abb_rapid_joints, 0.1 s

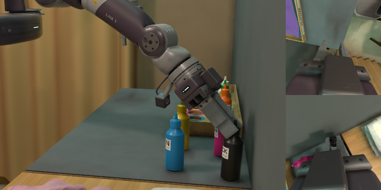R joints 17 82 15 23 1 15 0, 750 -394 104, 67 -20 -71, -29 -96 -1, 21. L joints 18 17 28 105 4 25 -111, 410 295 200, 8 0 -100, -100 -1 -8, 40. Torso joints 819. Base. Camera 724 -1203 337, -17 96 -21, 98 18 1
T_ROB_R: MoveAbsJ [16.7,82.1,14.9,23.4,0.7,15.0,-0.2], vmax, fine, tool0;
T_ROB_R: g_MoveTo 21.5;
T_ROB_L: MoveAbsJ [17.9,16.7,28.4,105.3,3.6,25.0,-110.7], vmax, fine, tool0;
T_ROB_L: g_MoveTo 40.5;
Set_torso [819.4];
Set_base [0.0,0.0,0.0];

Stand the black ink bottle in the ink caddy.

T_ROB_R: MoveAbsJ [16.7,82.7,14.4,23.0,1.7,15.3,-0.9], vmax, fine, tool0;
T_ROB_R: g_MoveTo 15.6;
T_ROB_L: MoveAbsJ [17.8,16.8,28.3,105.3,3.5,25.1,-110.6], vmax, fine, tool0;
Set_base [0.1,0.2,0.0];
